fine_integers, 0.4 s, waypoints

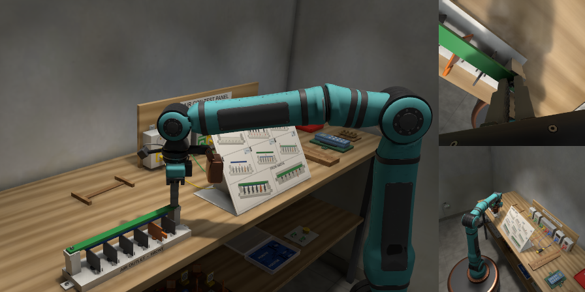R 496 422 93, -1 0 -100, 82 -57 -1, 8. Base. Camera -306 1039 649, 67 -65 -36, -67 -74 6
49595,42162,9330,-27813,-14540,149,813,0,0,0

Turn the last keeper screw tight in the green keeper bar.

49612,42208,9374,-21260,-23157,43,2313,-5,-13,0
